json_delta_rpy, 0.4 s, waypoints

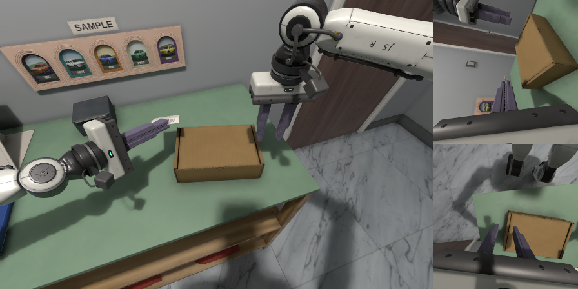R 483 -150 912, -1 0 -100, -4 100 0, 40. L 523 126 921, 72 -66 -21, -34 -7 -94, 0. Base. Head -2 50. Camera 147 -3 1282, 64 -2 -77, -4 -100 0

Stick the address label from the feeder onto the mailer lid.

{"right": {"position": {"x": 0.0, "y": 0.0, "z": -0.1}}, "left": {"position": {"x": -40.8, "y": -161.9, "z": -0.1}, "rotation": {"roll": 1.5, "pitch": -4.9, "yaw": -7.4}}}
